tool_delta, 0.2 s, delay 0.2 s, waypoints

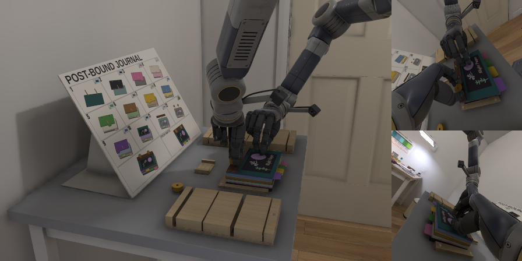R 152 360 845, -33 70 -63, -33 -71 -62, 10, tips 15 36 123, 24 61 125, 6 61 126, -10 40 66, -21 39 60. L 82 357 790, 0 100 0, -14 0 -99, 17, tips 17 -30 124, 24 -61 125, 6 -62 125, -10 -43 56, -22 -42 51. Base. Camera 414, -1 34 94, 100 3 0

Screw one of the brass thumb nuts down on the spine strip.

R500493505502500500527t500472504i500500500m500500500r500500499l500500499 L497499500500499529486t497485495i498507497m500506497r500500500l501501501 B500500500
